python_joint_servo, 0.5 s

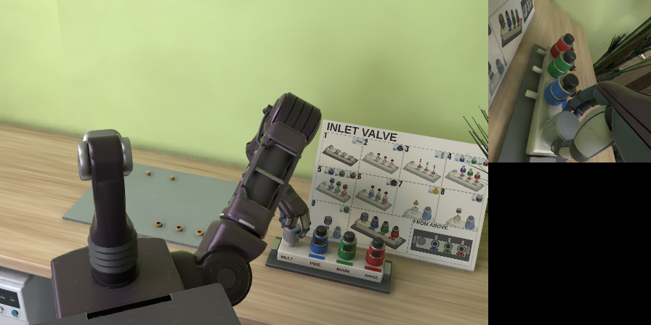R joints -38 141 -8 94 125 -77 158, 353 -451 85, 0 0 -100, -89 -45 0, 34, tips 13 16 104, 21 63 105, 5 62 105, -8 36 47, -18 35 43. Torso joints 662. Base. Camera -566 66 877, 79 -33 -51, -36 -93 5
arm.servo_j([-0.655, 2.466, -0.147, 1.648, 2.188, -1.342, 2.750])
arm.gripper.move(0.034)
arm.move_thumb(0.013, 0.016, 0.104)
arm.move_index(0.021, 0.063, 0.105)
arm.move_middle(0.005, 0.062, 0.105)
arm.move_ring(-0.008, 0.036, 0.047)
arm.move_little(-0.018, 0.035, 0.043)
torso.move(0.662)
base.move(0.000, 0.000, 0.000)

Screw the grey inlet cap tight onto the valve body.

arm.servo_j([-0.388, 2.356, -0.211, 2.052, 1.501, -1.142, 2.443])
arm.gripper.move(0.049)
arm.move_thumb(0.013, 0.009, 0.104)
arm.move_index(0.019, 0.070, 0.105)
arm.move_middle(0.006, 0.070, 0.105)
arm.move_ring(-0.008, 0.034, 0.052)
arm.move_little(-0.018, 0.033, 0.047)
torso.move(0.661)
